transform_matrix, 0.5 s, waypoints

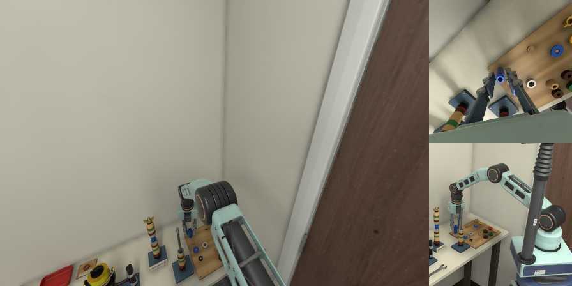R 519 413 48, 0 0 -100, 32 -95 0, 31. Base. Camera 10 156 799, 90 21 -38, 22 -97 0
matrix: 0.947 0.321 0.004 0.519 0.321 -0.947 0.003 0.413 0.005 -0.002 -1.000 0.048; gripper: 0.031
base: 0.000 0.000 0.000

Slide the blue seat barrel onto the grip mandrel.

matrix: 0.947 0.320 0.005 0.519 0.320 -0.947 0.004 0.414 0.005 -0.002 -1.000 0.048; gripper: 0.015
